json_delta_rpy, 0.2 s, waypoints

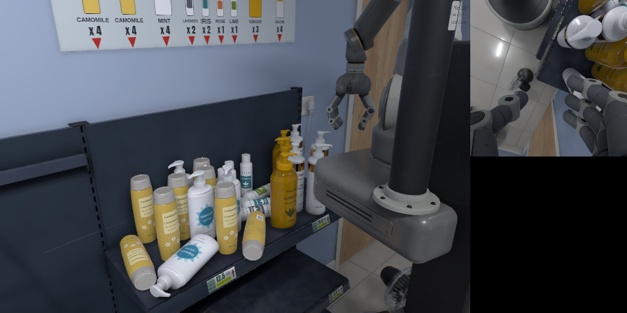R 515 -261 312, 2 1 -100, 80 60 3, 56, tips 0 -44 176, 30 36 178, 0 36 178, -30 36 178. Base. Camera -368 568 601, 86 -38 -33, -41 -91 -3

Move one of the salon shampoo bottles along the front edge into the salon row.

{"arm": {"position": {"x": -2.1, "y": 17.8, "z": -3.1}, "rotation": {"roll": 0.4, "pitch": -0.4, "yaw": -7.5}, "grip": 0.34, "thumb": {"thumb_x": 0.0, "thumb_y": 5.0, "thumb_z": 0.0}, "index": {"index_x": 0.0, "index_y": -0.2, "index_z": 0.2}, "middle": {"middle_x": 0.0, "middle_y": -0.2, "middle_z": 0.2}, "ring": {"ring_x": 0.0, "ring_y": -0.2, "ring_z": 0.2}}}
